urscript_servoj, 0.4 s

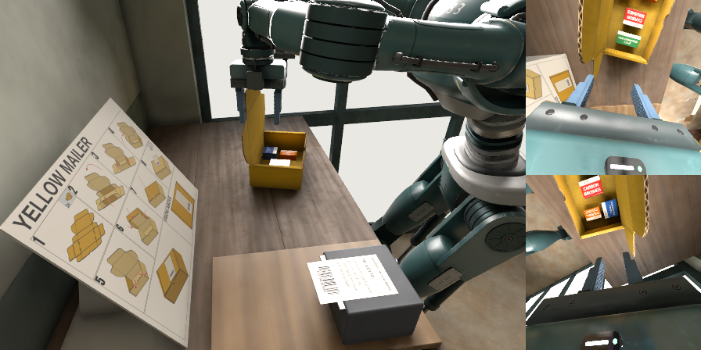R joints 103 33 -100 91 -79 87 -35, 493 -135 1029, 0 1 -100, 100 5 0, 34. L joints 100 33 -95 95 -82 89 -25, 479 128 1026, 0 0 -100, -100 -6 0, 67. Torso joints 413. Base. Camera 314 782 1296, 20 -82 -53, -97 -22 -3
servoj([1.8030, 0.5676, -1.7404, 1.5949, -1.3735, 1.5178, -0.6140]) # right
rq_move(176) # right
servoj([1.7437, 0.5794, -1.6591, 1.6551, -1.4286, 1.5607, -0.4413]) # left
rq_move(100) # left
set_torso([0.413])
set_base([0.000, 0.000, 0.0000])

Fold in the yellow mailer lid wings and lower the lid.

servoj([1.7881, 0.4910, -1.7277, 1.4053, -1.3730, 1.5373, -0.7247]) # right
servoj([1.7452, 0.5229, -1.6505, 1.4967, -1.4254, 1.5866, -0.5411]) # left
set_base([0.000, 0.000, 0.0001])
